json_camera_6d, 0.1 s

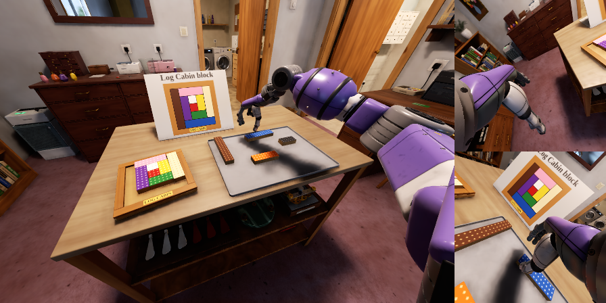R 85 -108 618, -4 78 63, -70 -47 54, 54, tips 15 12 124, 24 81 126, 6 81 126, -10 40 66. L -481 116 64, 0 79 61, 58 50 -65, 96, tips 15 12 123, 21 -106 124, 4 -106 125, -12 -107 122. Base. Head -35 37. Camera 377, 0 -79 -61
{"right": {"position": [0.085, -0.108, 0.618], "rotation": [-0.711, 0.418, -0.566, -0.702, -0.467, 0.538], "gripper": 0.054, "thumb": [0.015, 0.012, 0.124], "index": [0.024, 0.081, 0.126], "middle": [0.006, 0.081, 0.126], "ring": [-0.010, 0.040, 0.066]}, "left": {"position": [-0.481, 0.116, 0.064], "rotation": [0.814, -0.353, 0.460, 0.580, 0.495, -0.647], "gripper": 0.096, "thumb": [0.015, 0.012, 0.123], "index": [0.021, -0.106, 0.124], "middle": [0.004, -0.106, 0.125], "ring": [-0.012, -0.107, 0.122]}, "base": [0.000, 0.000, 0.000], "head": [-0.619, 0.653]}

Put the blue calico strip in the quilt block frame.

{"right": {"position": [0.129, -0.119, 0.647], "rotation": [-0.853, 0.313, -0.418, -0.522, -0.533, 0.666], "gripper": 0.054, "thumb": [0.015, 0.013, 0.124], "index": [0.024, 0.081, 0.126], "middle": [0.006, 0.081, 0.126], "ring": [-0.010, 0.040, 0.065]}, "left": {"position": [-0.482, 0.116, 0.064], "rotation": [0.814, -0.353, 0.461, 0.580, 0.495, -0.647], "gripper": 0.096, "thumb": [0.015, 0.012, 0.123], "index": [0.021, -0.106, 0.124], "middle": [0.004, -0.106, 0.125], "ring": [-0.012, -0.107, 0.122]}, "base": [0.000, 0.000, 0.000], "head": [-0.619, 0.653]}
